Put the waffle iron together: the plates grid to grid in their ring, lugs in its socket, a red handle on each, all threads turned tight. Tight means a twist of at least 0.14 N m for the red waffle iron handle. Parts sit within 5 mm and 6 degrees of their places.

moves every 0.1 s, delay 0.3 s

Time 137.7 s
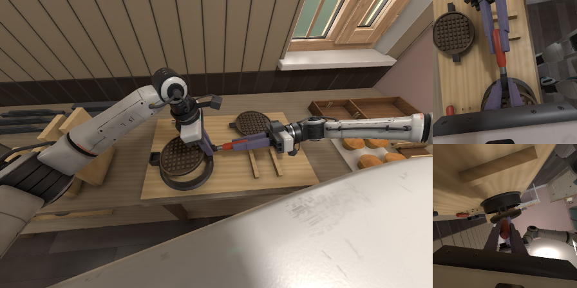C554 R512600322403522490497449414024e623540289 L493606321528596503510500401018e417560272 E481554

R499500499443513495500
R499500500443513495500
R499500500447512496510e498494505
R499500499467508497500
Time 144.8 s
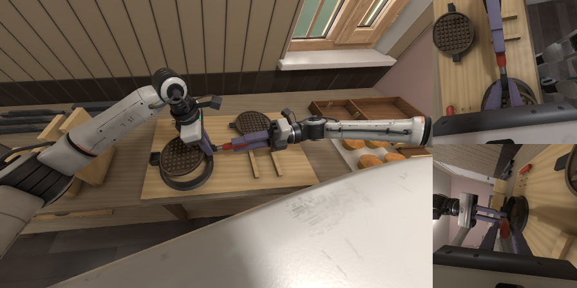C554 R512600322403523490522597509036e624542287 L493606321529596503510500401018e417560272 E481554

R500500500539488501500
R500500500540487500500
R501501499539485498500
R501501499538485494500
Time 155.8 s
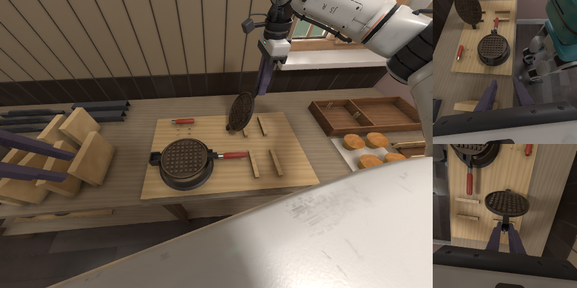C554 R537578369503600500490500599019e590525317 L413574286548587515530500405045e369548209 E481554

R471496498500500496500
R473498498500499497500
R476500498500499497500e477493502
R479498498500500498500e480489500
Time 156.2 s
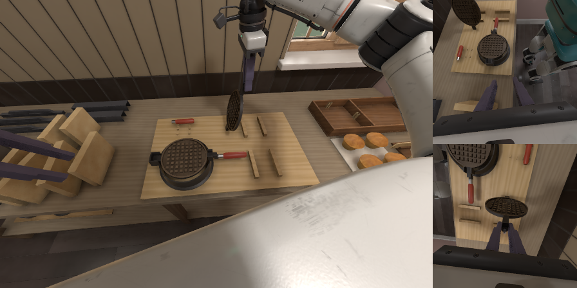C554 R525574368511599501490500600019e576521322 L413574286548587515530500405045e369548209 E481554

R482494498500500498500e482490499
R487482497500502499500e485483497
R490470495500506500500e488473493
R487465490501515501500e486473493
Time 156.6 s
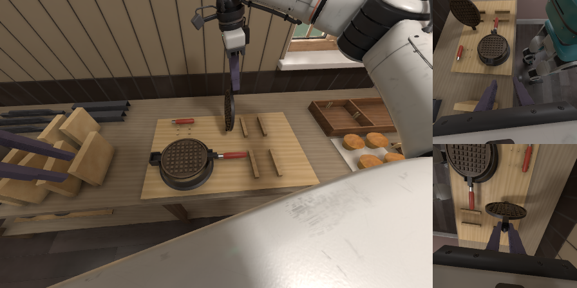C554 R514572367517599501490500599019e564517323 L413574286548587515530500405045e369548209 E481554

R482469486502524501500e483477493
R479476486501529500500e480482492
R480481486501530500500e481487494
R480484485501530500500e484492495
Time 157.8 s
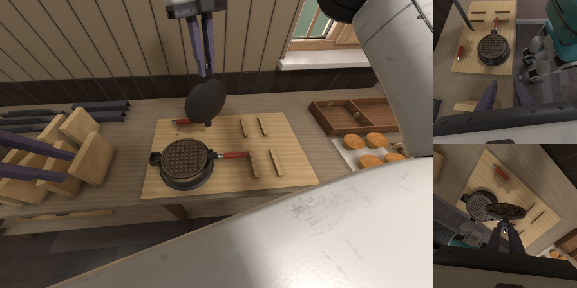C554 R491552350510598486581500559019e544501317 L413574286548587515530500405045e369548209 E481554

R477491483500530500500e496493495
R477492483500530500500e496493496
R475494482500530500500e497492495
R474494482500530500500e497491493
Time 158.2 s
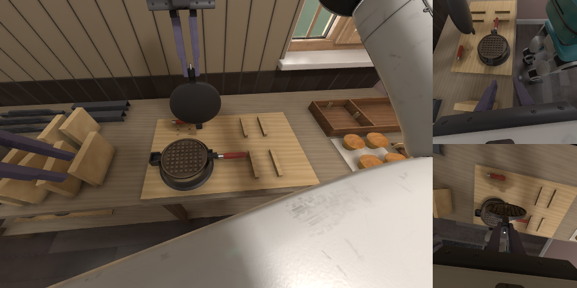C554 R480549343502598483600500510019e542499315 L413574286548587515530500405045e369548209 E481554

R475495482500530500500
R475495482501531500500
R475495482501531500500
R475496481500530500500
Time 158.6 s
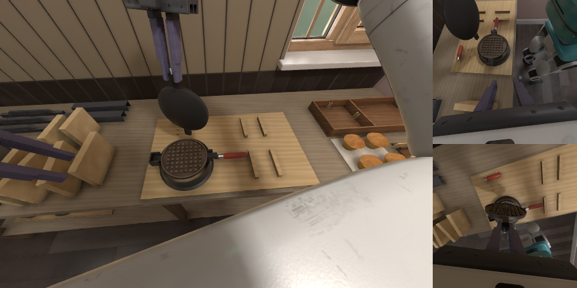C554 R469548335494598483593500464019e540496313 L413574286548587515530500405045e369548209 E481554

R475497482499530500500
R475499482500530500500
R475499482500530499500
R476499482500528500500
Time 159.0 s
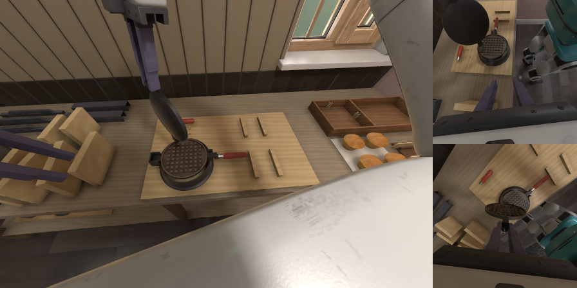C554 R458548326487598489567500426019e538492310 L413574286548587515530500405045e369548209 E481554

R478499484500526500500
R483498488500520500500
R488498492500514500500
R495497496500508500500
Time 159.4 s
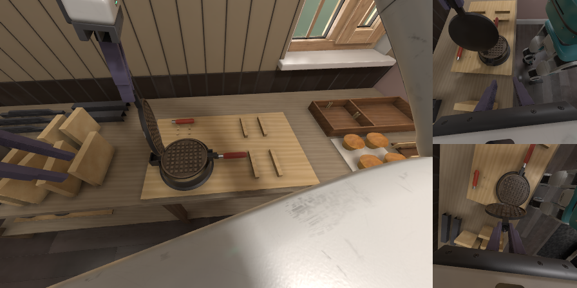C554 R448549319484598494533500406019e532488306 L413574286548587515530500405045e369548209 E481554

hold
hold
hold
hold
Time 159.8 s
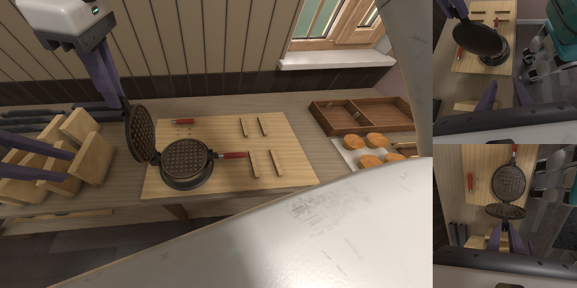C554 R442550315482598498510500401019e528486302 L413574286548587515530500405045e369548209 E481554

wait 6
R501495498
hold
hold
hold
R497498500
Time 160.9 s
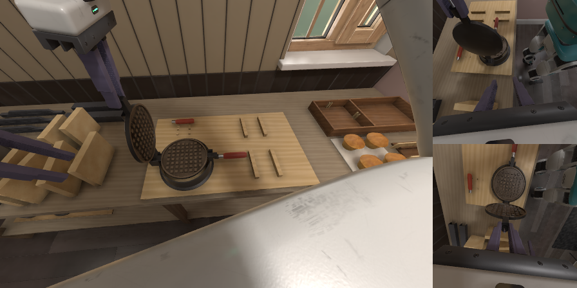C554 R442550315482598498510500401019e528486302 L413574286548587515530500405045e369548209 E481554

R494499499
R494503499
R496505499
R499507499500500499500
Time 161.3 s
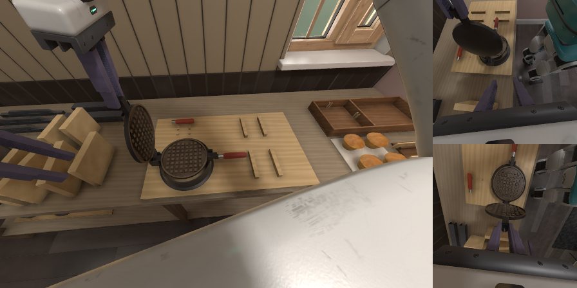C554 R441551315483598498510500401019e527486302 L413574286548587515530500405045e369548209 E481554

R501507499
R501505499
R501503500
hold
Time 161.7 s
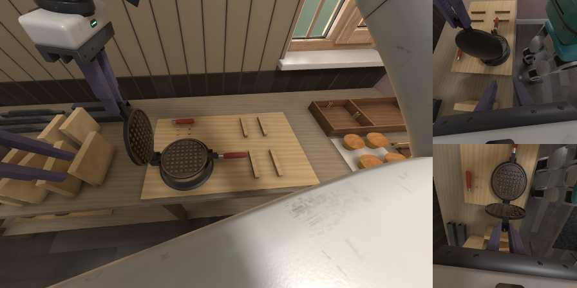C554 R440555315483599498510500401019e525488302 L413574286548587515530500405045e369548209 E481554

hold
R501500500
hold
hold
R508500500500500501500
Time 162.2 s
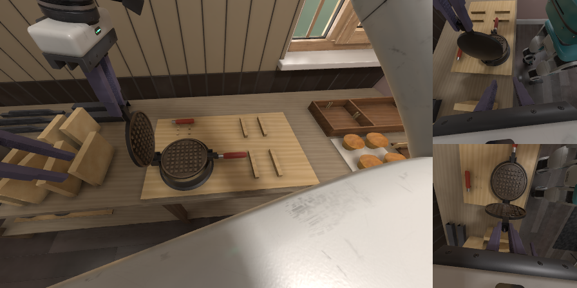C554 R440556315483598498510500401019e525489303 L413574286548587515530500405045e369548209 E481554

R515500501500500503500
R520500502499500503500
R522501503499500504500
R525503502499500505500
R530505502499500505500
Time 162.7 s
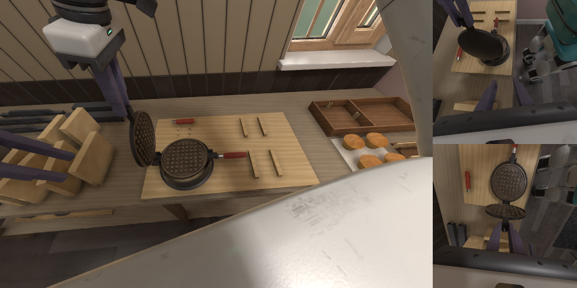C554 R444556315479598498510500401019e531487305 L413574286548586515530500405045e369548209 E481554

R535508503499500506500e547499506
R538511503499499508500e553504506
R538515503499499509500e555511505
R537517503499500508500
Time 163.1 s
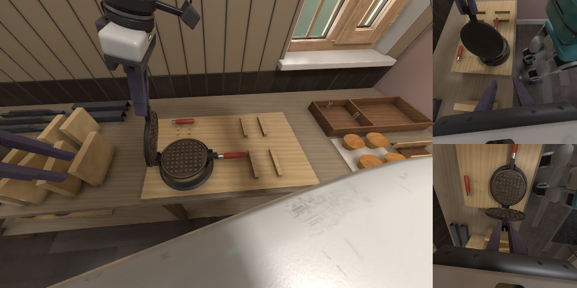C554 R455557317469595497510500401019e547486309 L413574286548586515530500405045e369548209 E481554

R536521502499500508500
R533522502499500509500
R531526502499500509500
R528528503499500509500
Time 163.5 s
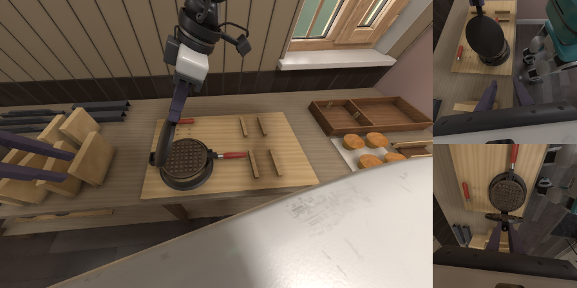C554 R472564319456590495510500401019e572490311 L413574286548586515530500405045e369548209 E481554

R525531503499499509500
R523532502499499510500
R519535501499500510500
R515539501499500509500
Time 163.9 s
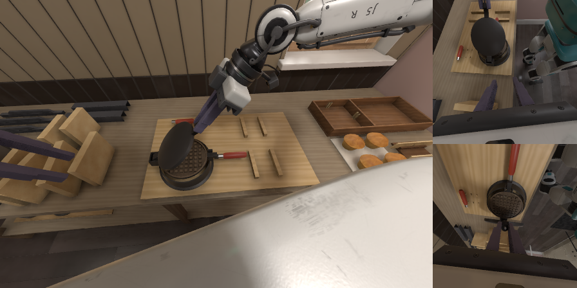C554 R485574320444583494510500401019e594502309 L413574286548586515530500405045e369548209 E481554

R512537501499500508500
R510532501499500507500
R506524501499500505500
R504519501500500503500
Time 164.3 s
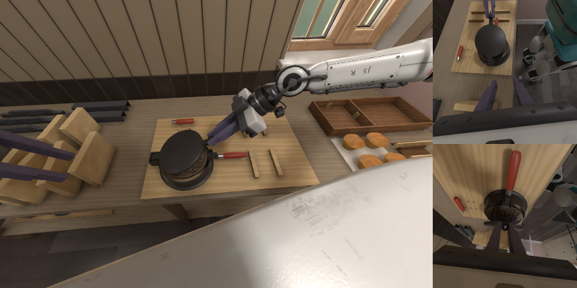C554 R493590320432573493511500401019e608519305 L413574286548586515530500405045e369548209 E481554

R503515500500500502500
R502514500
R502513500500500500500
R502511500500500501500
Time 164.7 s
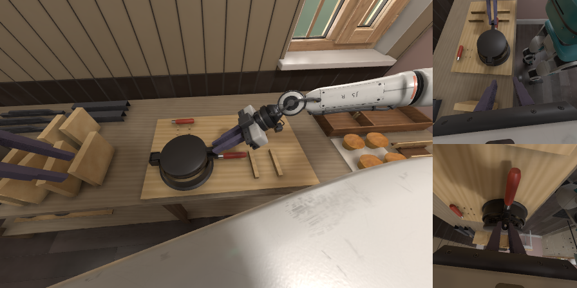C554 R496603321425566492511499401019e612529303 L413574286548587515530500405045e369548209 E481554

R501506500
hold
hold
R501500500
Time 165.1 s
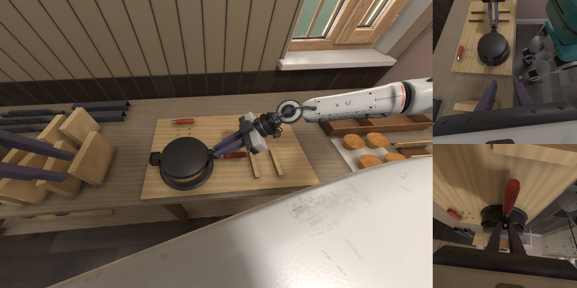C554 R497609321424564491511499401019e612532303 L413574286548587515530500405045e369548209 E481554

hold
R500501500501500500521
hold
hold
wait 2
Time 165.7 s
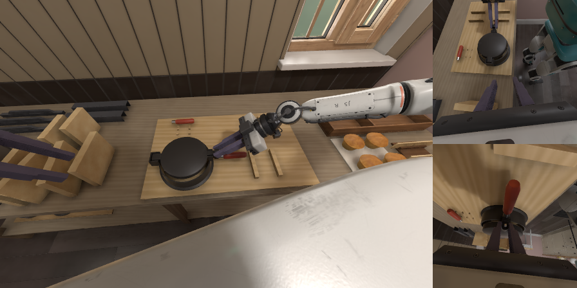C554 R497609321424564492511500401019e612533303 L413574286548587515530500405045e369548209 E481554

hold
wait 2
R500500500
hold
hold
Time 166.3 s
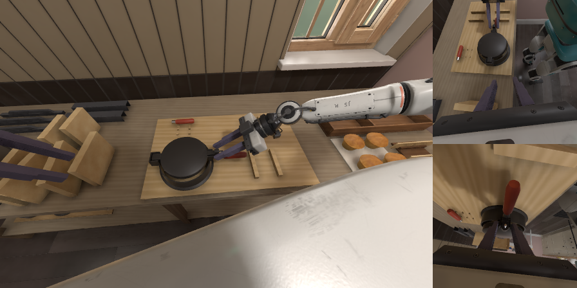C554 R497610321424564492511500401040e612533303 L413574286548587515530500405045e369548209 E481554

hold
hold
hold
R500500501
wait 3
R501491500
R502480501500499500500
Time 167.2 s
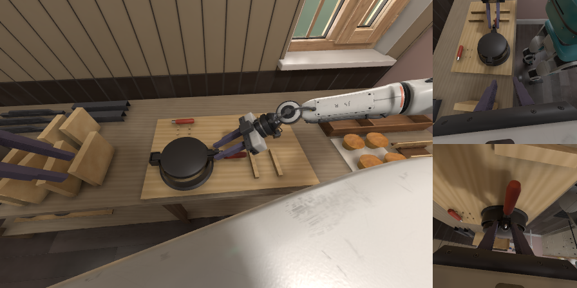C554 R497610321424564492511500401040e612533303 L413574286548587515530500405045e369548209 E481554

R502469503504496500500
R500465506510491500500
R495475513521482501500
R489490519531473502500e490499511
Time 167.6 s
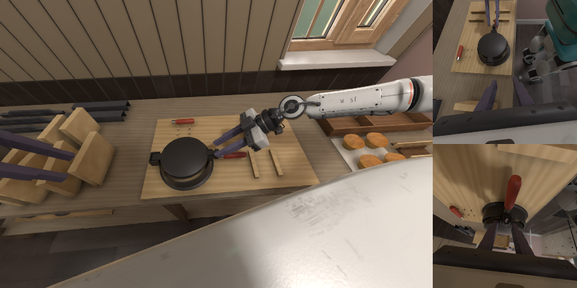C554 R498604322424564491512501401040e613531302 L413574286548587515530500405045e369548209 E481554

R485498522537467503500e483502517
R483499524541465503500
R483501525542464503500
R482502527541464503500
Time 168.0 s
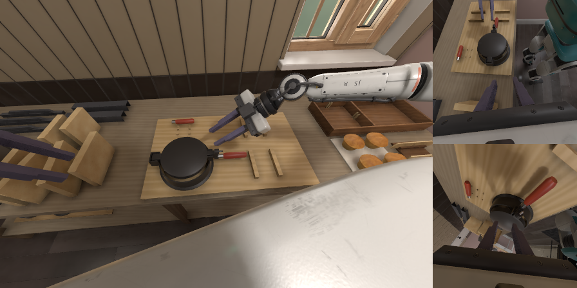C554 R495595328425566491542536417040e612529303 L413574286548587515530500405045e369548209 E481554

R480504530541464503500
R479505531541464503500
R479506532541464503500
R478506534541464503500
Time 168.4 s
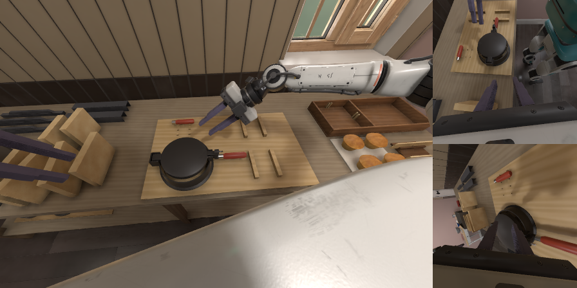C554 R486596339426567491567572485040e603533311 L413574286548587515530500405045e369548209 E481554

R474507539540464502500
R471507543538465501500
R471508543534468501500
R472509542531471501500
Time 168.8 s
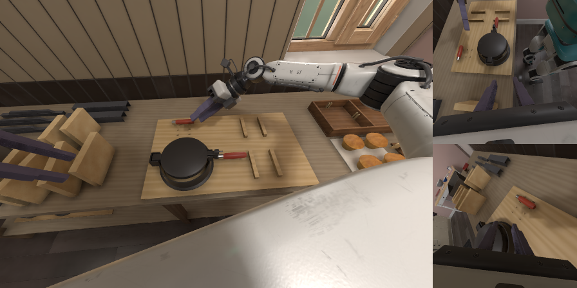C554 R478598352427568491553565555040e589540318 L413574286548587515530500405045e369548209 E481554

R478517534527476501500
R485528523522481501500
R493530512515487501500
R499526505509493500500
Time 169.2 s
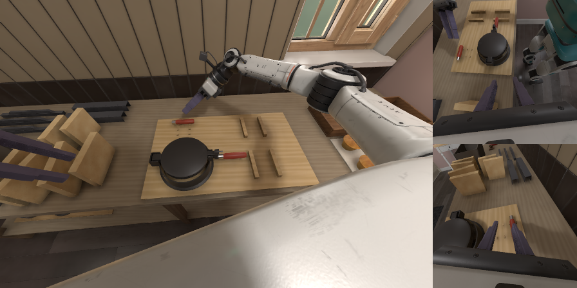C554 R463602372429570491508520598040e565546323 L413574286548587515530500405045e369548209 E481554

R501515502505497500500
hold
R500500501
hold
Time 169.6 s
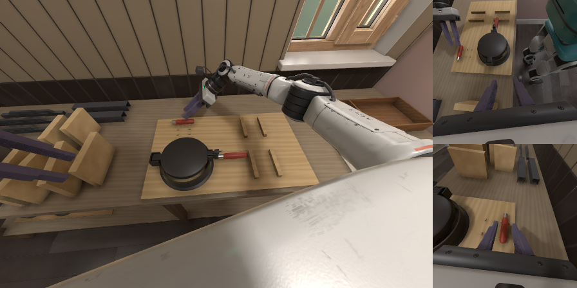C554 R461615376430571492490501599040e551552322 L413574286548587515530500405045e369548209 E481554

hold
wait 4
R497506500
R493512500
R491516499
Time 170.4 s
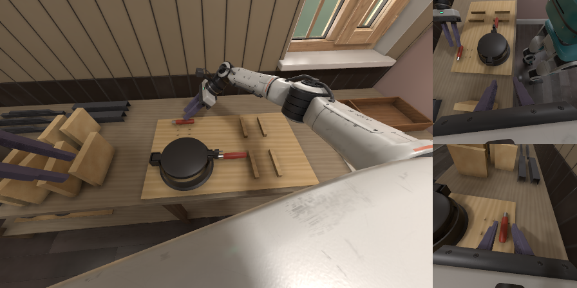C554 R460615376430571492490500599040e551553321 L413574286548587515530500405045e369548209 E481554

R491516499
R493514499501500500500
R495512500
R497511500
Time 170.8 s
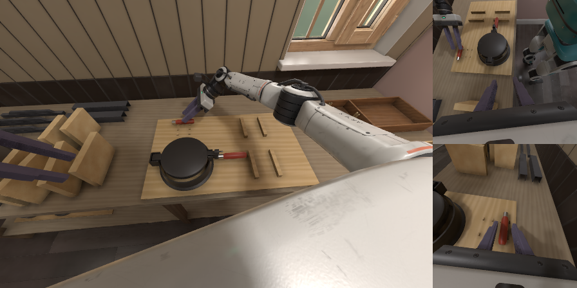C554 R458620376430571492490501599040e546555320 L413574286548587515530500405045e369548209 E481554

R498509500
R499506500
hold
hold
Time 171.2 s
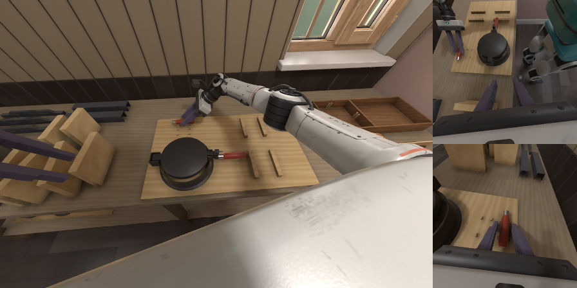C554 R456625376430571493490500599040e540557318 L413574286548587515530500405045e369548209 E481554

R500499500500500500460
hold
hold
hold
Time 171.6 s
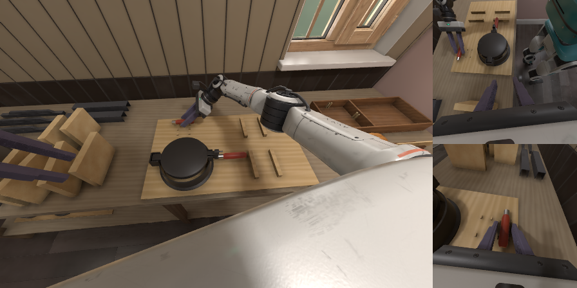C554 R455627375430571493490500599040e538557317 L413574286548587515530500405045e369548209 E481554

R499500500
hold
hold
hold
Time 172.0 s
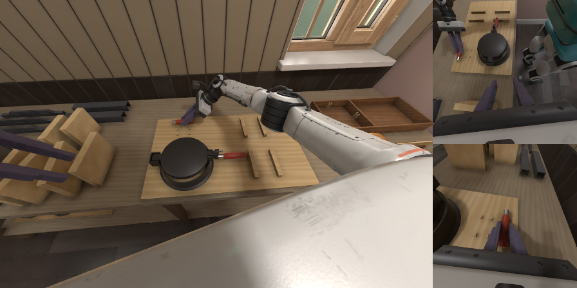C554 R456626376430571493490500599024e538557317 L413574286548587515530500405045e369548209 E481554

R500491500 L506500502
R501480501 L513501505500501501500
R505469501 L520502509500502502500
R509463499 L526502511499502503500
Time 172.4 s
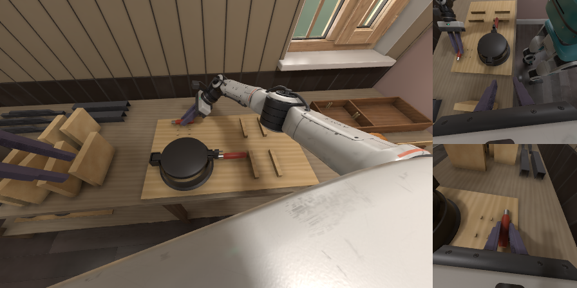C554 R455626376430571493490500599024e538557317 L413574286548587515530500405045e369548209 E481554

R517458496 L532502513499502504500
R525459490501500501500e553478507 L536503515499503504500
R533472480503499501500e562485500 L538503516500503503500
R539488471504499501500e566493491 L538503516500503503500
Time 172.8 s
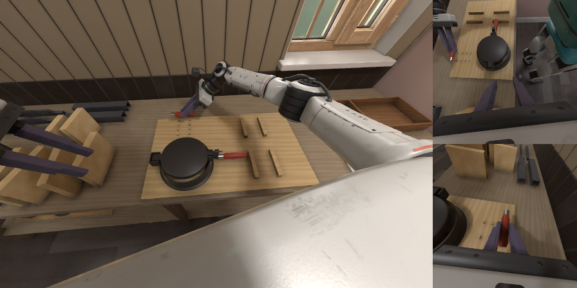C554 R457614376430571493490499599024e549553321 L422575290546588513528500404045e371550217 E481554

R541496466504499501500 L538504516500503503500
R542500464504499501500 L538505516499503503500
R543501464504499501500 L538506516499503504500e519494535
R543501465505499500500 L538508516500503504500e518490531
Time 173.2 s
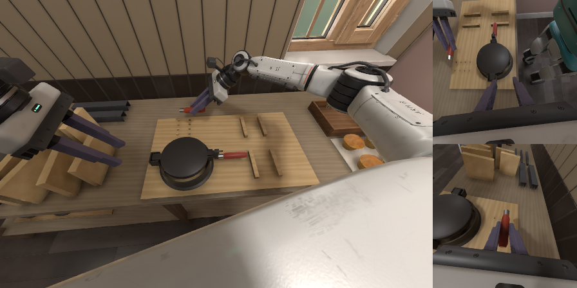C554 R474601367429571498491493599024e576545322 L440576298541591510523500403045e376553235 E481554

R542502465505499500500 L538509516500502503500e521492530
R542503465505498500500 L537509516500502503500e526498530
R543504466505499501500 L537510516500503503500
R542504467505499501500 L537512516500503503500
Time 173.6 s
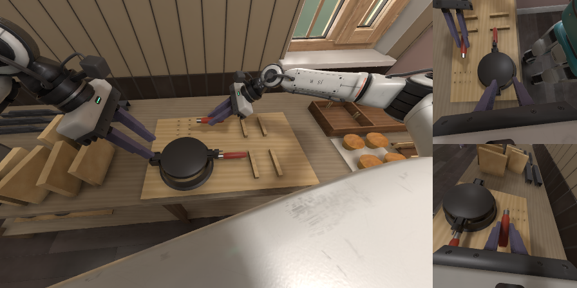C554 R493601352429570504491485599024e601543311 L457579305536593507518500402045e385551251 E481554

R539504468504499500500 L537512516500503503500
R533504470503499500500 L536512516500503503500
R521507474502499500500 L532511514500502503500
R508510478501499500500 L528509512501501503500
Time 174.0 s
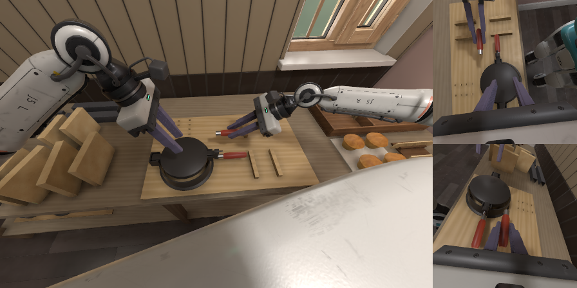C554 R512603337428569509490477597024e620539293 L473584313531595504514499401045e398550264 E481554

R499511482 L521507509501501502500
R495510486 L515505506500501501500
R495506492 L508502504
R498502497
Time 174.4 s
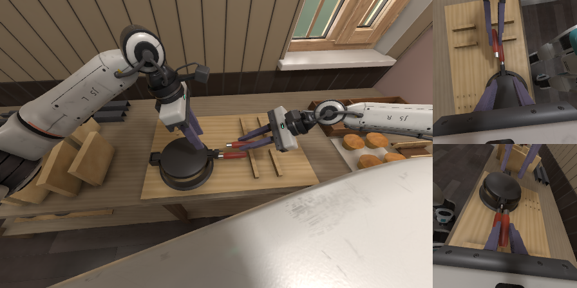C554 R520606327428568510490474596024e628535281 L486589318527596503511500401045e411549274 E481554

hold
hold
hold
hold
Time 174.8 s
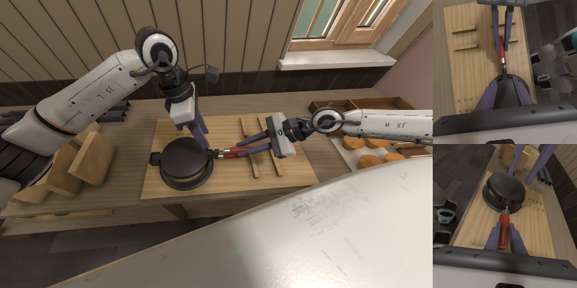C554 R519608323428568510489475596024e628536281 L490590320526597502510499401045e416548276 E481554

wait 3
R499500500501501500500
hold
R498501500
R497500500
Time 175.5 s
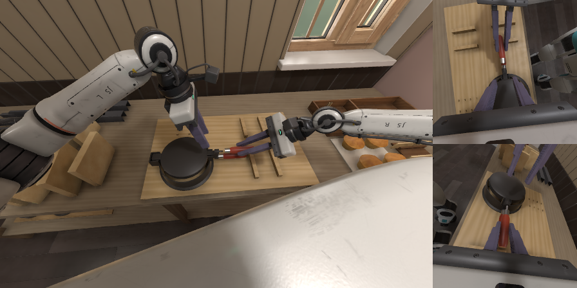C554 R519608324428568510490474596024e628536281 L490590320526597502511500401045e415548276 E481554

R497500499
R497500499
R496500500
R496500500
